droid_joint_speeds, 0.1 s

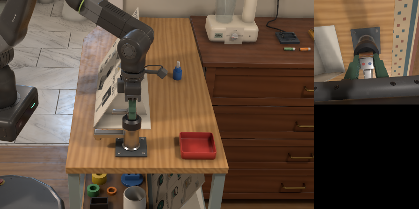R joints 12 40 72 1 68 -25, 589 -165 138, 0 0 -100, 21 -98 0, 27. Torso joints 436. Base. Camera 833 -1473 1031, -11 83 -54, 99 16 5

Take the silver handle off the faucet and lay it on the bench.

[-0.01, -0.15, -0.15, 0.00, 0.30, 0.01, 1.00, 0.001, 0.000, 0.000, 0.00]
